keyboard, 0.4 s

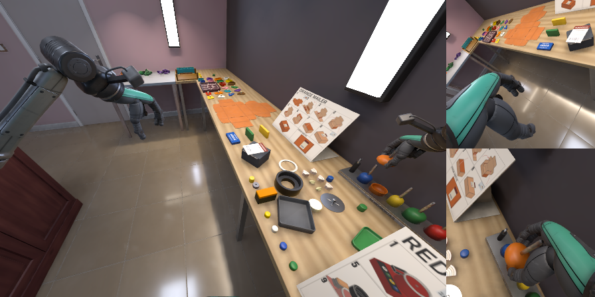R 599 373 394, -10 99 6, 60 1 80, 47, tips 15 16 124, 24 78 125, 6 78 125, -10 43 56, -22 42 51. L -219 236 390, 0 100 0, -25 1 -97, 64, tips 15 -7 124, 24 -86 125, 6 -86 126, -10 -40 66, -21 -39 60. Base. Head 0 36. Camera 570, 0 63 78, 100 0 0

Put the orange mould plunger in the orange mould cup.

R> d42 f77 s7 i1 e4 j1 x15
